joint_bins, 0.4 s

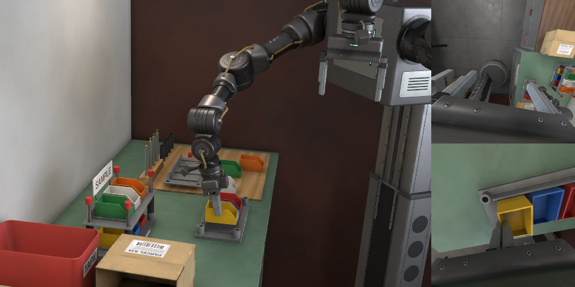R joints 67 -2 -107 44 -65 6 -11, 520 -51 78, -18 10 -98, -50 -87 0, 2. L joints 152 49 -133 125 -76 35 -155, 400 370 546, 0 0 -100, 76 -65 0, 110. Torso joints 919. Base. Camera 1140 1410 840, -36 -87 -33, -93 37 4

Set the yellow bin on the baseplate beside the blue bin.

120 116 117 96 136 141 115 0 128 128 128 128 128 128 128 255 128 128 128 128
